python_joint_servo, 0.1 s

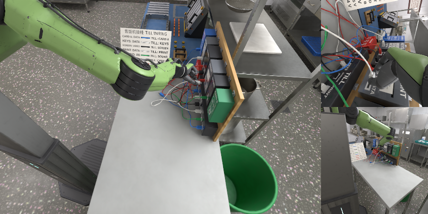R joints -27 68 86 -27 23, 402 -647 1048, 11 -74 -67, 98 18 -4, 4, tips 17 34 124, 16 61 125, 6 45 62, -10 43 56. Torso joints 920. Base. Camera -241 -636 1628, 59 16 -79, 29 -96 2
arm.servo_j([-0.473, 1.195, 1.498, -0.468, 0.407])
arm.gripper.move(0.004)
arm.move_thumb(0.017, 0.034, 0.124)
arm.move_index(0.016, 0.061, 0.125)
arm.move_middle(0.006, 0.045, 0.062)
arm.move_ring(-0.010, 0.043, 0.056)
torso.move(0.920)
base.move(0.000, 0.000, 0.000)

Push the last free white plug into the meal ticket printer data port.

arm.servo_j([-0.465, 1.181, 1.473, -0.434, 0.369])
arm.gripper.move(0.000)
arm.move_thumb(0.018, 0.046, 0.121)
arm.move_index(0.017, 0.049, 0.121)
arm.move_ring(-0.010, 0.044, 0.056)
